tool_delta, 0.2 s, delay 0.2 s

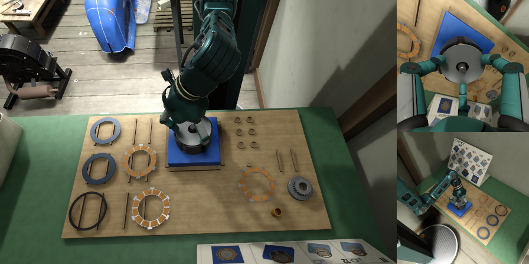R -21 504 280, 10 99 2, 99 -10 2, 78, tips 0 -46 152, 42 24 153, -41 24 152. Base. Camera 1450, -1 89 46, 100 1 0

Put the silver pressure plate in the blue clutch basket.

R500498507505500499485t500511498i478487495m521488495 B500500500
